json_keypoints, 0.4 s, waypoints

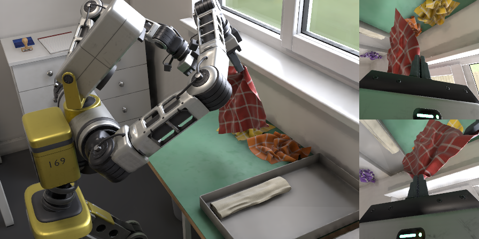R 505 -81 360, 44 -9 -89, 21 98 0, 2. L 501 70 276, 66 -36 -67, 68 66 31, 2. Base. Camera -143 -1078 875, 35 79 -50, 90 -43 -5
{"right": {"points": [451.9, -69.7, 467.3, 502.9, -91.4, 360.3, 507.5, -69.6, 360.4]}, "left": {"points": [422.2, 112.9, 356.2, 508.4, 77.5, 279.8, 493.5, 62.9, 272.9]}, "base": [0.0, 0.0, 0.000]}

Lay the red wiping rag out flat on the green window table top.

{"right": {"points": [458.4, -74.8, 456.2, 502.3, -91.3, 345.2, 505.1, -71.5, 345.2]}, "left": {"points": [432.5, 116.8, 373.9, 507.7, 88.4, 284.2, 491.7, 78.1, 276.4]}}
